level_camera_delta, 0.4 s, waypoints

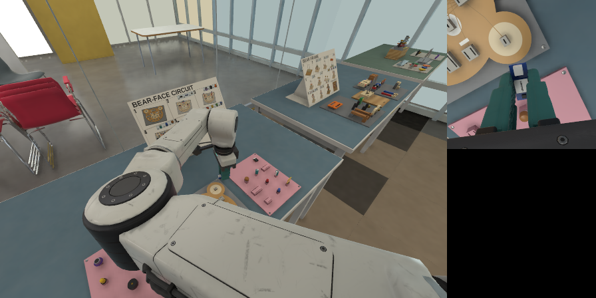R 2 503 418, 0 100 1, -33 -1 94, 17. Base. Camera 584, 0 67 74, 100 0 0

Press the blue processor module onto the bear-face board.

R432508433499468499483 B500500500
